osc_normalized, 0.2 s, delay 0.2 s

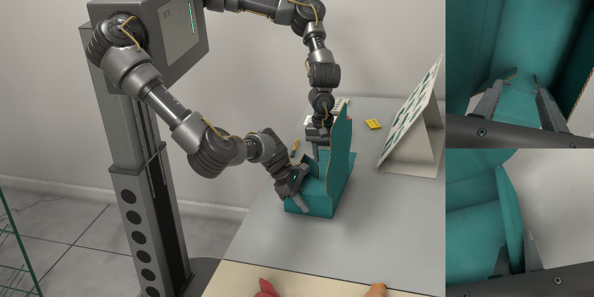R 502 -67 31, 47 5 -88, -1 -100 -5, 12. L 518 129 82, 6 -7 -100, -100 -3 -6, 50. Base. Camera 890 -1364 1031, -39 78 -49, 92 38 -12

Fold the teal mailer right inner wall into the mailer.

[0.001, 0.004, -0.032, -0.075, -0.001, -0.012, 0.86, 0.000, 0.000, 0.000, 0.000, 0.000, 0.000, 0.08, 0.000, 0.000, 0.000]
